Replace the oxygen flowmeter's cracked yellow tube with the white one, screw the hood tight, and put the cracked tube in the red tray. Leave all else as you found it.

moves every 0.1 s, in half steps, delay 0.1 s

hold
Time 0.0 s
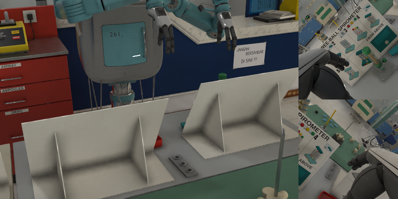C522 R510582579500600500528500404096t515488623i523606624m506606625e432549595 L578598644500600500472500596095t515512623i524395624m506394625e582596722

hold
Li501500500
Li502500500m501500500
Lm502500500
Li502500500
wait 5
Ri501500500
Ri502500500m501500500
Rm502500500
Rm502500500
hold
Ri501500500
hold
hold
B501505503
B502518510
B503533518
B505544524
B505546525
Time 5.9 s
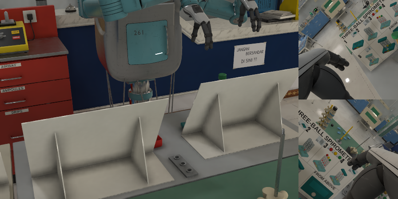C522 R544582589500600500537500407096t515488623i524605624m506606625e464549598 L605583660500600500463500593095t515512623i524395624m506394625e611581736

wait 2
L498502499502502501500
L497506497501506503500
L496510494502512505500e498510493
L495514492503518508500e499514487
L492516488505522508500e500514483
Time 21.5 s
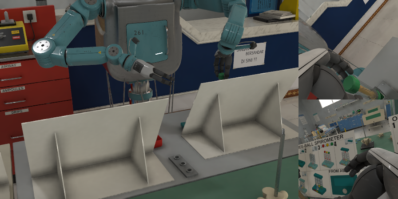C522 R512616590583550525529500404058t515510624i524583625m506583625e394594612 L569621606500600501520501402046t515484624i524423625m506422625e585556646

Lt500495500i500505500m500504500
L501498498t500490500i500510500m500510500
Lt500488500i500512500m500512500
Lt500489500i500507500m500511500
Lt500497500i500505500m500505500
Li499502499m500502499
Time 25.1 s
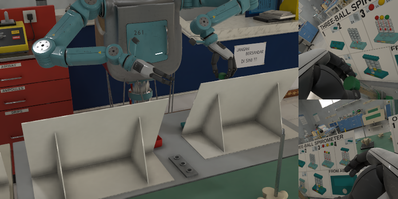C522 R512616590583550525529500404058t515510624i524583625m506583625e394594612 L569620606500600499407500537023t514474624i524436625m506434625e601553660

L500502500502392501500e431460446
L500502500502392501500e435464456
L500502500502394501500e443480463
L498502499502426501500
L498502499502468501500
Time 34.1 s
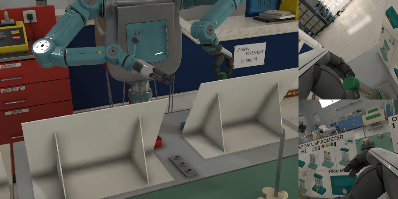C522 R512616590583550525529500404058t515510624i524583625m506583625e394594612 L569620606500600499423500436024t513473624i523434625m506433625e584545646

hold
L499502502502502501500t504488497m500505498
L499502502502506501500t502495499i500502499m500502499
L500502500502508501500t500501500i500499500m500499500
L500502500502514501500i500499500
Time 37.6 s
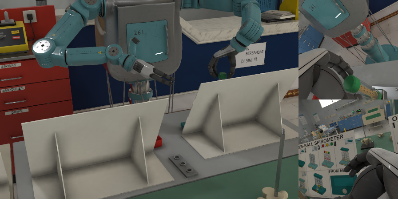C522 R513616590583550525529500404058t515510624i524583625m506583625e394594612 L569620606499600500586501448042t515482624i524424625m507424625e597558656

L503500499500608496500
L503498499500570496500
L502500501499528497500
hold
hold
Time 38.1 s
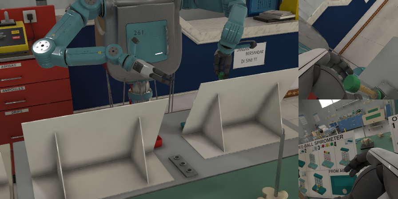C522 R512616590583550525529500404058t515510624i524583625m506583625e394594612 L569620606499600500521500402042t515482624i523424625m507424625e586557647

hold
Lt500495500i500504500m500505500
L500498500t500489500i500510500m500511500
Lt500489500i500511500m500511500
Lt500500501i500499500m499500500
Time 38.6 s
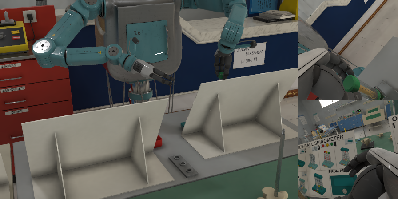C522 R513616590583550525529500404058t515510624i524583625m506583625e394594612 L569620606500600500520500402029t515476624i524430625m507431625e586557647

Lt500496499i500500499m500501499
Lt501489497i499503499m500504498
Lt501484496i499508499m500508498
hold
L500496500500494500500
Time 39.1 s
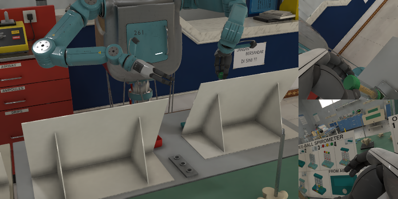C522 R513616590583550525529500404058t515510624i524583625m506583625e394594612 L569620606500600500520500402025t515473624i523432625m507433625e586556647

L500494500500486500500m500507498
L500494500500470500500
L500496500500452500500t502485496i499507498m499508497e519500512
L500496500500422500500
L500496500500398500500e559498548
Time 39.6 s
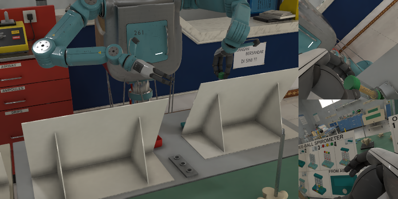C522 R513616590583550525529500404058t515510624i524583625m506583625e394594612 L569620606500600500546500411024t515472624i523433625m506433625e588557648

L500496500500388500500
L500496500500386500500e574488580
L500496500499384502500
L500496500499384502500
L500496500499386502500e555474592
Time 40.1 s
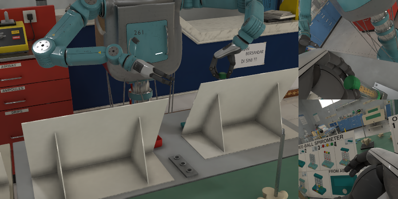C522 R513616590583550525529500404058t515510624i524583625m506583625e394594612 L570620606501600500600499493024t515472624i523433625m506434625e605556665

L498496499500388500500
L498496499500404500500
L498496499497422501500
L499496497497430501500e503450520
L498496499499434502500
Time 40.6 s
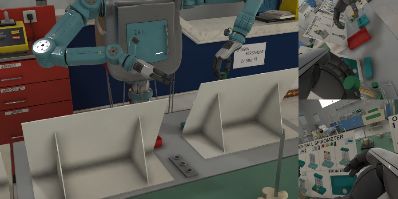C522 R513616590583550525529500404058t515510624i524583625m506583625e394594612 L570620606501600500571499571024t515473624i523433625m506434625e614548683

L498496499502440501500e493460502
L498498499502444501500e500492504
L498496499500444500500e510526508
Re502500501 L498498499500432500500e511550504
L499498497500412500500e503554486
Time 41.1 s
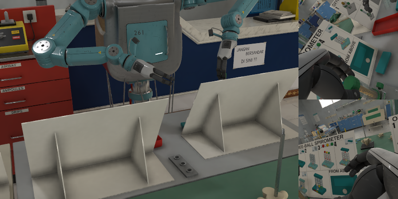C522 R513616590583550525529500404058t515510624i524583625m506583625e394594612 L569620606500600501525499597024t514472624i523433625m506434625e614543685

L501496498498396499500
L501496498498388499500
L501496498498384499500e457508415
L501498498500382500500e444504406
L501498498501382498500e435500407
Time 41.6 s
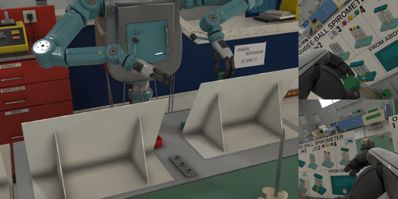C522 R513616590583550525529500404058t515510624i524583625m506583625e394594612 L569620606499600500436500577024t514473624i523433625m506434625e610551673

L501498498503382499500
L501498498503384499500e432498427
L500498500503384499500e423468432
L499500502503384499500e427460444
L499498502503384499500e434470455
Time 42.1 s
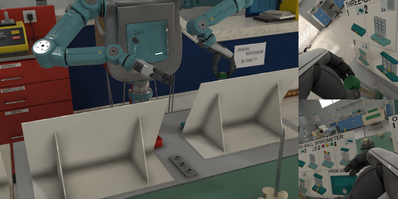C522 R513616590583550525529500404058t515510624i524583625m506583625e394594612 L569619606499600500400499494024t515473624i523433625m506434625e593549653

L500498500501402498500e449480470
L500498500500444500500
hold
hold
hold
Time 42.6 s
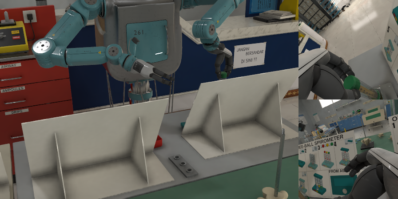C522 R513616590583550525529500404058t515510624i524583625m506583625e394594612 L569619606500600500426500433024t515473624i523433625m506434625e583545646

L500480500e496480500
L500454500e492458503
L500426500e489436511
L500410500e484424515
L500404500t500485496i499507498m501507498e484426520
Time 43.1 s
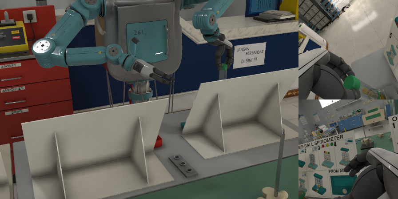C522 R512616590583550525529500404058t515510624i524583625m506583625e394594612 L569608606500600500425499434024t515473624i523433625m506434625e582537647

R504502501 L501410503e481432521
R521504506501502496500 L514422509501504498500e496442528
R544512513501502492500 L533442519501512498500e518458537
R569520520502504488500 L561468536500522500500e548470553
R589528525504504484500 L584488549502528501500
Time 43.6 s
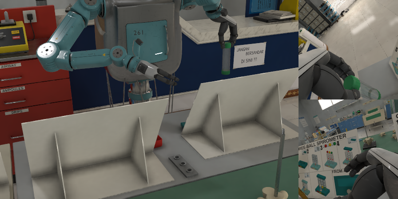C522 R517617592585547525528500404058t515510624i524583625m506583625e397598612 L572589608500600500423500437024t514473624i523433625m507434625e581521654

R602530530505504482500e594578529 L594498557502532501500
R606532532505504482500e600574540 L594500557500532500500
R600530530505504482500e599566550 L589500553500532500500e575510589
R590526528505504482500e591554554 L580500548500528500500
R571520521503504486500 L562500539500522500500
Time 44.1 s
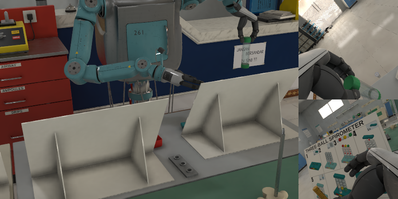C522 R545625600592532524525500403058t515510624i524583625m506583625e421617621 L597588623499600500407499463024t514473624i523433625m507434625e600519675

R548516514501504492500 L541500526501514498500
R523508507501502496500 L521500512501508498500
R507502503
hold
Lt502485496
hold
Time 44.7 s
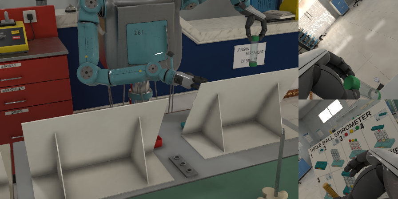C522 R554627603594526523523500403058t515510624i524583625m506583625e432623629 L605588628500600500404500472024t514473624i523433625m507434625e607521686

R510504502t500505500i500495500m500495500
R528510504
R546514509t500505500i500495500m500495500
R551516511t500504500i500495500m500495500
R549514512t500504500i500495500m500495500
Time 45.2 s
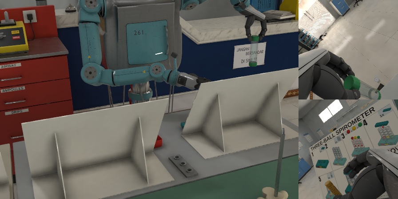C522 R559629604594526523524500403049t515515624i524579625m506579625e438624631 L605588628500600500404500472024t515473624i523433625m507434625e607521686

R541512509t500504500i500495500m500495500
R528508504t500504500i500495500m500495500e528498506
Rt500504500i500495500m500495500e513498501
R504500501t500504500i500495500m500495500
Rt500504500i500495500m500495500
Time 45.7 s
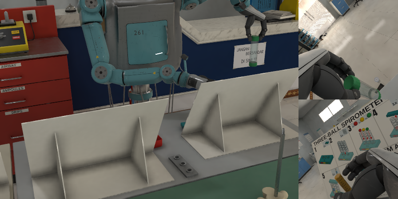C522 R568631606594526523524500403037t515520624i524571625m506571625e447624634 L605588628500600500404500472024t515473624i523433625m507434625e607521686

Rt500504500i500495500m500495500
Rt500505500i500495500m500495500
Rt500505500i500495500m500495500
Rt500505500i500495500m500495500
Rt499505500i500495500m500495500
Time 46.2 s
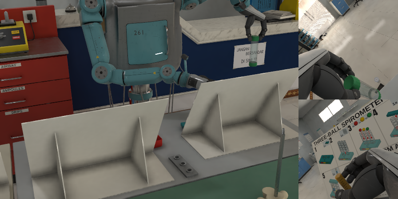C522 R568631606594526523523500403023t516526625i524564625m506564625e447624634 L605588628500600500404500472024t515473624i523433625m507434625e607521686

Rt499505500i500495500m500495500
Rt500505500i500495500m500495500
Rt500505500i500495500m500495500
R500494500t500501500i500495500m500499500
R500486500t500503499i500499499m500498499
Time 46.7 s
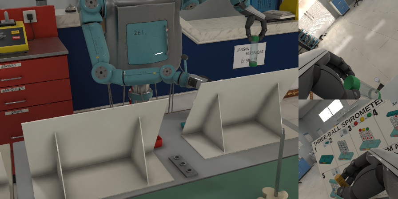C522 R568631606594526523523500403011t515532625i524557626m506558626e447624634 L605588628500600500404500472024t515473624i523433625m507434625e607521686

R500480500t501506498i499499499m500497498
R498478499t501507498
R500472500i499498500
R500462500i500497499m500497499e500488478
R500458500e498488476
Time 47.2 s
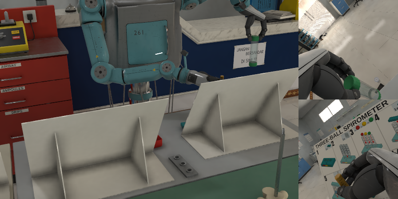C522 R568627606594526523523500403010t515532624i524557625m506557626e447623632 L605588628500600500404500472024t515473624i523433625m507434625e607521686

R500462500e501490481
R500474500e501494487
R500486500e500496494
Re501498498
Lt503485496m499508497
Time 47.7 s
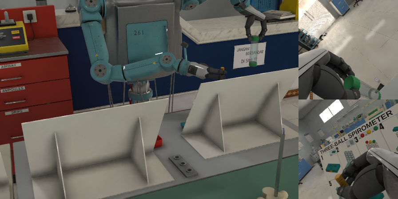C522 R568618606594526523523500403010t515532624i524556625m506557626e447621628 L605588628500600500404500472024t515473624i523433625m507434625e607521686

hold
R498500499497498501500
R488498498493494508500
R476496495485488518500
R460494493475482531500
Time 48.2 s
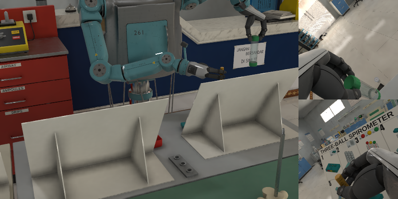C522 R567618606593529524525499403010t515532624i524556625m506557626e446619626 L605588628500600500404500472024t516473624i523433625m506434625e607521686

R450494492467476541500 Lt500485496
R442494491463472546500e456404402
R440494490461472547500e461396410
R437498491460470549500
R436506493462470550500
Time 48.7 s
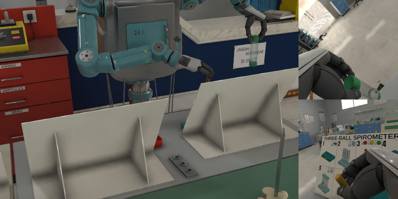C522 R553618603571565526547484413010t515532624i524556625m506557626e435600604 L605588628500600500404500472023t516473624i523433625m506434625e607521686

R433514491462470550500
R430524493460470549500
R426538493460470549500
R422552492462472550500e484450485
R422564492463474546500e486464491
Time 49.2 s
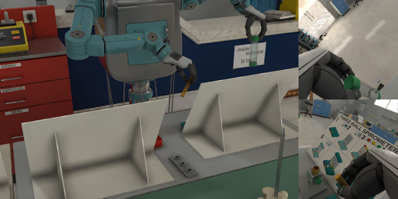C522 R534625601530595510575483437010t515532624i524556625m506557626e429580594 L605588628500600500404500472023t516473624i523433625m506434625e607521686

R424572492467474543500
R429582494471478538500
R442590495475482531500 Lt499485496i500507499m500507498
R462598498483488521500e505534510
R481596499492494510500e508542514
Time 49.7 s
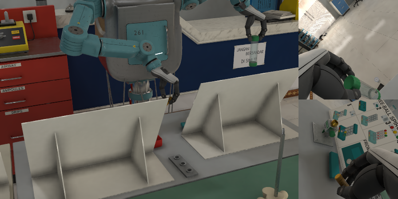C522 R513645597495598483590497458010t515532624i524556625m506557626e426578593 L605588628500600500404500472023t516473624i523433625m506434625e607521686

R494580500497498503500e510540514
R499562502
R502542501
R500532500
R500516500
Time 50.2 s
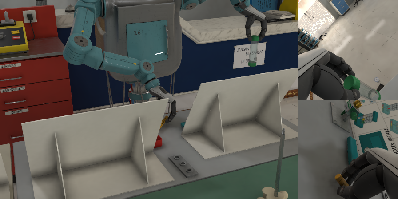C522 R511664597491597479592500460010t515532624i524556625m506557626e428587596 L605588628500600500404500472023t514473624i524433625m506434625e607521686

R500506500
hold
hold
Rt500503499i500499500m500498499 Lt502486497m500508497
R500502500t500501500i500501500m500501500
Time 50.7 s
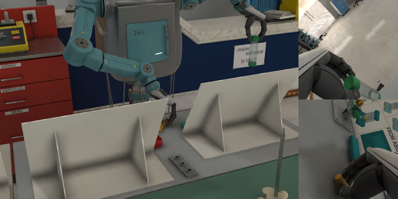C522 R511666597492597479592499460010t515532625i524555625m506557626e428588597 L605588628500600500404500472023t514473624i524433625m506434625e607521686

Rt500499500
R500498500502502501500t500499500i500502500m500502500
R500476500t500498500i500503500m500503500
R500450500503506497500t500497500i500504500m500503500
R497424497514524490500t500493500i500511501m500510500e482466487
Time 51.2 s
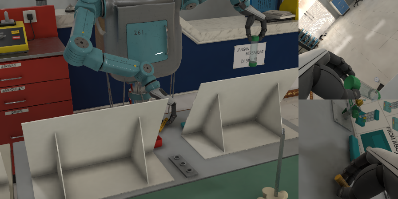C522 R511664597491598480591500460013t515530625i524557625m506559626e428588597 L605588628500600500404500472023t515473624i524433625m506434625e607521686

R490410492525542486500t500488500i500516501m500514500e470464489
R469412473523552483500t500486500i500518501m500516500e451466494
R442428455518552486500t500491500i500512500
R418454441512544492500
R408472433505534498500
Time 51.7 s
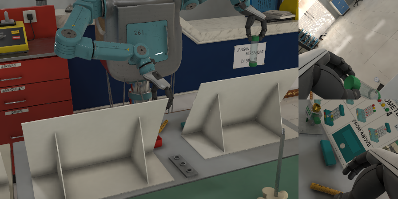C522 R505644593499600498572499430046t515516625i524576626m506576626e417579595 L605588628500600500404500472023t515473624i524433625m506434625e607521686

R404482431500528500500e419470521
R402484431500528500500e424468525
R402484431500528500500e431472529 Lt502485496i498508498
R403484429499528502500e437472530
R403484429499528502500
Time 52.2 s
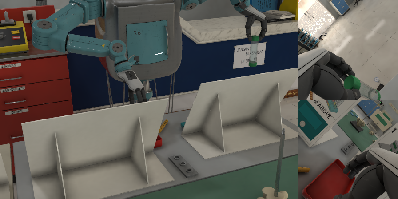C522 R480638574501600500550500413048t515515625i524578626m506578626e396572601 L605588628500600500404500472023t515473624i524434625m506434625e607521686

R403484429500528500500
R405484430500530500500
R402484431500530500500
R402484431500528500500
R402484431499528502500
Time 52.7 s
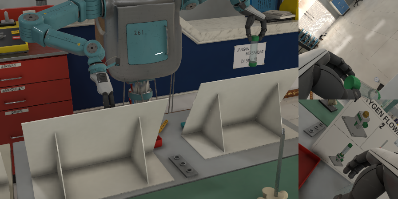C522 R455633556501600500525500403048t515515625i524578626m506578626e383567608 L605588628500600500404500472023t515473624i523433625m506434625e607521686

R404484431499528502500
R404484431499528502500e488486510
R402484431500528500500e494486504
R405486430500528500500e501492498
R410496434498526499500e504498495
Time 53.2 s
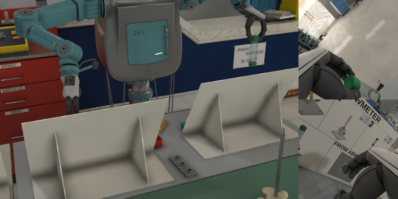C522 R432630539500600500503500400049t515515625i524578626m506578626e379563612 L605588628500600500404500472023t515473624i523433625m506434625e607521686

R421510442497520501500
R443526459499512502500
R468532477
R486522491
hold
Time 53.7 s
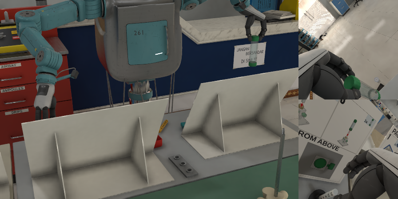C522 R412633524500600501485501401049t515515625i524578626m506578626e381565610 L605588628500600500404500472023t515473624i523433625m506434625e607521686

R500502500
hold
hold
R502516507t500508500i500495500m500494500
R501532513
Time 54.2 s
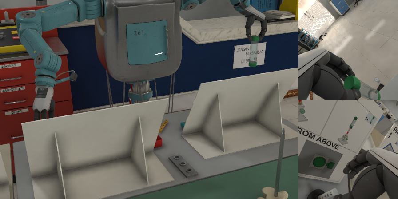C522 R412634524500600500485500401048t515515625i524578626m506578626e381565610 L605588628500600500404500472023t515473624i523433625m506434625e607521686

R499542513i500494500m500494500
R498544506t500506500i500494500m500494500
R500542500t500505500i500494500m500494500
R500536500t500505500i500494500m500494500
R500522500t500506500i500494500m500494500
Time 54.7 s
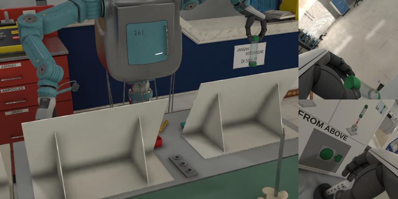C522 R412645526500600500485500401028t515525625i524569626m506568626e382569610 L605588628500600500404500472023t515473624i523433625m506434625e607521686

Rt500506500i500494500m500494500 Lt500486496m500507497
R500500500t500506500i500494500m500494500
Rt500506500i500494500m500494500
Rt500506500i500494500m500494500
Rt500506499i500494499m500494499
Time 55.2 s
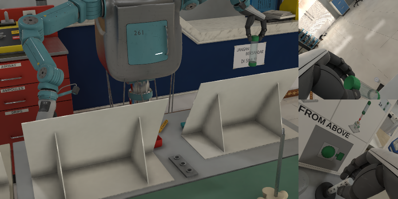C522 R412647526500600500485500401013t515533625i524561626m506560626e383570609 L605588628500600500404500472024t515473624i523434625m506434625e607521686

Rt500502499i500494499m500498499
Rt500503499i500498500m500498499
Rt500506499i499499500m500497499
R500498500
R500484500i499499499
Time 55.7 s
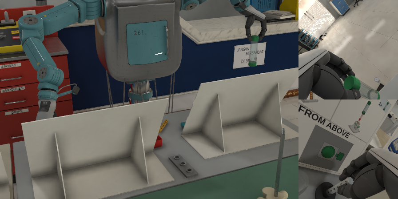C522 R412647526500600500485500401007t515535625i524557626m507557626e383570609 L605588628500600500404500472024t515473624i523434625m506434625e607521686

R500470500t500505498
R500460500
R500456500
R500454500
R500454500
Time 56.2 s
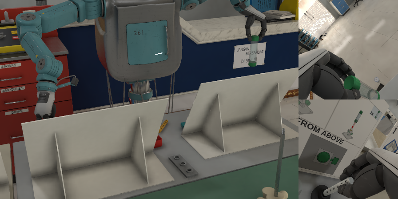C522 R412638526500600500485500401007t515535625i524557625m507557626e381567610 L605588628500600500404500472024t515473624i523434625m506434625e607521686

R499472502
R500488500
hold
hold
hold
R500476500500486500500
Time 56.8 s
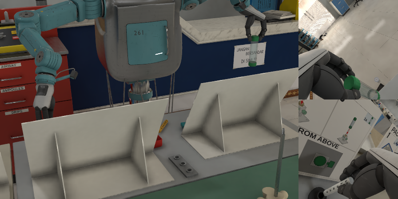C522 R412633526500600500485500401007t515535625i524557625m507557626e380565611 L605588628500600500404500472024t515473624i523434625m506434625e607521686

R502448501500472500500e484476515
R514422508498458499500e481470516
R534414517498450499500 Lt502485496i499508497m500506498
R564438533498456499500
R592470546500466500500
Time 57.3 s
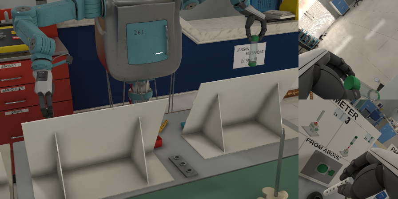C522 R414621527500600499508499400007t515535625i524557625m507557626e376560615 L605588628500600500404500472024t515473624i523434625m506434625e606521686

R606492553500476500500
R612500555500480500500
R612502555500480500500e519500479
R612500553501480498500e525498473
R610500555501480498500e534500468
